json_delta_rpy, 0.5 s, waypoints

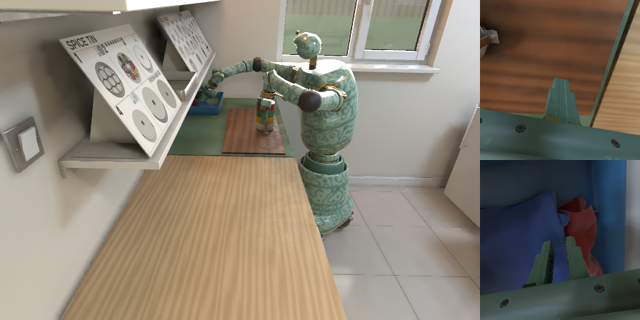R 731 -414 57, 52 -12 -85, 82 -20 53, 19. L 461 186 132, 13 0 -99, 34 94 4, 0. Base. Camera 830 1580 676, -16 -87 -47, -99 17 2

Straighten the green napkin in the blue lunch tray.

{"right": {"position": {"x": -45.9, "y": -4.5, "z": 50.8}, "rotation": {"roll": -2.4, "pitch": -8.9, "yaw": 0.2}}, "left": {"position": {"x": -0.3, "y": 0.1, "z": 0.1}}, "base": {"forward": 0.2, "left": -0.2, "turn_left": 0.0}}
